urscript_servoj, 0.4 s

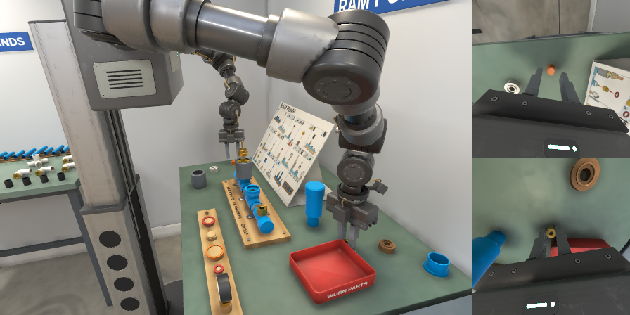R joints 76 25 -125 76 -48 -3 -62, 529 -264 25, 0 1 -100, 44 -90 0, 19. L joints 67 53 -122 120 -49 -35 46, 298 340 44, 0 0 -100, 98 -20 0, 35. Torso joints 884. Base. Camera 216 -767 491, 8 92 -38, 99 -11 -6
servoj([1.3289, 0.4286, -2.1742, 1.3196, -0.8304, -0.0535, -1.0877]) # right
rq_move(211) # right
servoj([1.1772, 0.9198, -2.1323, 2.0938, -0.8598, -0.6131, 0.8111]) # left
rq_move(174) # left
set_torso([0.884])
set_base([0.000, 0.000, 0.0000])

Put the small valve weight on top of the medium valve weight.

servoj([1.4081, 0.4858, -2.1409, 1.5395, -0.9144, -0.1239, -0.9738]) # right
rq_move(220) # right
set_base([0.000, 0.000, 0.0005])
